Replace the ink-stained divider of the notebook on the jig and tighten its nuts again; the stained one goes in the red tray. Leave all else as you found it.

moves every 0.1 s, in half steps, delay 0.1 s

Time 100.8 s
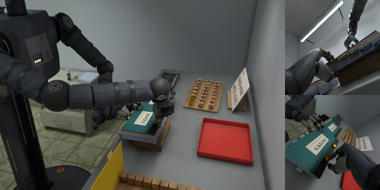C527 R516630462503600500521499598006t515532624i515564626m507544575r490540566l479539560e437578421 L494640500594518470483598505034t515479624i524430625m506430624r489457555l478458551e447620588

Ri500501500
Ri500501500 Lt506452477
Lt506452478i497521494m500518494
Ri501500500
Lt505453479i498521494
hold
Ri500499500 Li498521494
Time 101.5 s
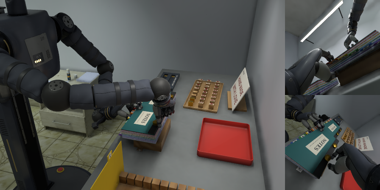C527 R516630463503600500521499598006t515532624i515563626m507544575r490540566l479539560e437578421 L495640500594518470483598505035t515479624i523430625m507430624r489457555l478458551e447620588

Lt505454479m499518494
Lt505454480i498520494m499517494
Li498520494
hold
hold
Ri500499499
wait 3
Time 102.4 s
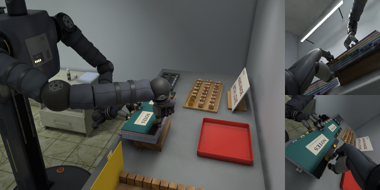C527 R516630463503600500521499598006t515532624i515562625m507544575r490540566l479539560e437578421 L495640500594518470483598505035t515479624i523430625m507430624r489457555l478458551e447620588

Ri500498500
hold
hold
R498500499
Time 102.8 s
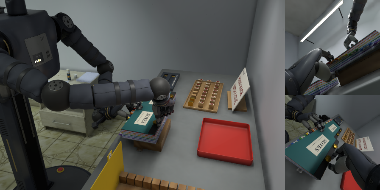C527 R516630463502600500520499598006t515532624i515562626m507544575r490540566l479539560e437578421 L495640500594518470483598505035t515479624i523430625m507430624r489457555l478458551e447620588

hold
hold
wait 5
R499494497t500499500
R501490498t500496500i500502500
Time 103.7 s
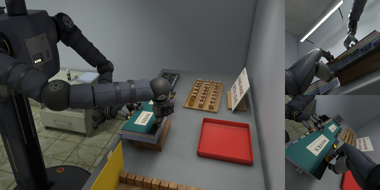C527 R516629463502600500520499598006t515532624i515562626m507544575r490540566l479539560e437578421 L495640500594518470482598505035t515479624i523430625m507430624r489457555l478458551e447620588

R501486498i500502499 Lt505454479
R500486500i500503499
R498486499t500496500i500505499 Lm498518494
R497488501500504500500i500505500 Lt505453479
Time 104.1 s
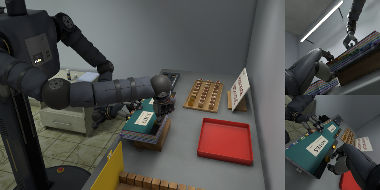C527 R516627463502600500520499598011t515528624i515564625m507544575r490540566l479539560e438577421 L495640500594518470482598505035t515479624i524429625m507429625r489457555l478458551e447620588

R497490503500522500500t501496500i500504501 Lt505453478i498521494m499519493
R495494503499540502500i500503501
R491498503501558503500t500498500 Lt505453479m499519493
R489498507502568501500t500498500i500502500e465498443 Lt505454479
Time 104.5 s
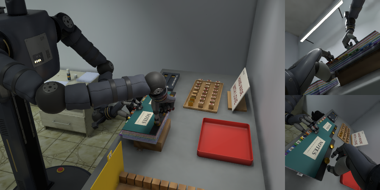C527 R515625463501600500546500589018t515524624i515570626m507544575r490540566l479539560e433578413 L495640500594518470482598505035t515479624i524429625m507429625r489457555l478458551e447620588

R487500508502574501500 Lt505455480
R489498509501572503500t500498500i500502500 Lm499518493
R491500508501560503500 Li497520494
R496498505502544501500
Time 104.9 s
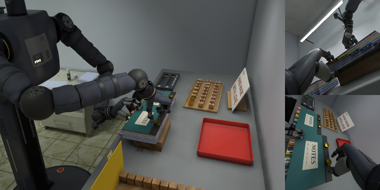C527 R513625465500600500583500556020t515522624i516572625m507544575r490540566l479539560e428576405 L495640500594518470482598505035t515479624i524429625m506429625r489457555l478458551e447620588

R497498501502524501500
Lt505454479i498521494
Lt505453478i498522493m500519493
hold
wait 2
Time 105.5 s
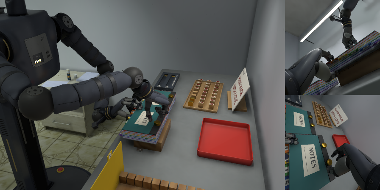C527 R513625465499600501588500547021t515522624i516572626m507544575r490540566l479539560e428576405 L495640500594518471482598505035t515479624i523429625m507429625r489457555l478458551e447620588

Lt505454479
hold
Li498521494
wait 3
Lt505455480m498518493
hold
hold
Lt505454479
hold
R499500502500502500500 Lm500519493
R500502500500520500500
R500504500498544499500t500501500i500499500
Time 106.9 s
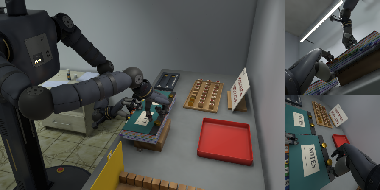C527 R513625465499600501591500542021t515522624i516572626m507544575r490540566l479539560e428576405 L495640500594518471482598505035t515479624i524429625m507429625r489457555l478458551e447620588

R503504499498564499500
R504506499498576499500e519502527 Lt505455480m499518493
R502508501500582500500
R502510501500582500500t500501500i500499500
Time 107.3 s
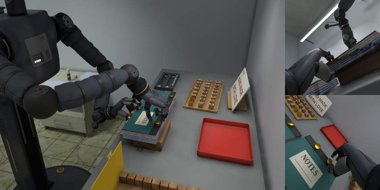C527 R513627465500600500599500490020t515523624i516571626m507544575r490540566l479539560e431577410 L495640500594518471482598505035t515479624i524429625m507429625r489457555l478458551e447620588

R502514501500582500500
R500514500497580501500e531510562
R497512501497568501500e528502557
R499508502500550500500t500502500i500498500
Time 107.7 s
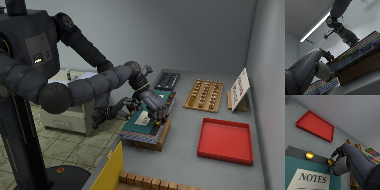C527 R514630465500600500579500438018t515524624i516570626m507544575r490540566l479539560e437579422 L495640500594518471482598505035t515479624i524429625m507429625r489457555l478458551e447620588

R500504500500530500500t500505500i500495500
R498502499
Rt500505500i500495500
R498500499500494500500t500504500i500495500
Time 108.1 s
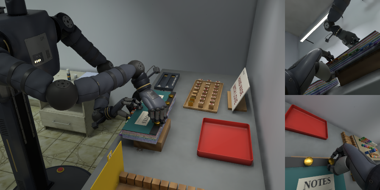C527 R514630465500600500570500428012t515528624i516566626m507544575r490540566l479539560e438580425 L495640500594518471482598505035t515479624i524429625m507429625r489457555l478458551e447620588

R500500500500466500500t500502499i500497499m500500499
R500500500500432500500t500508497i501491497m500500498r500500498l500500499
R498500499500406500500t501514496i502485495m500500497r500500497l501500497
R498500499500394500500t500516495i502484495m500500497e462486427
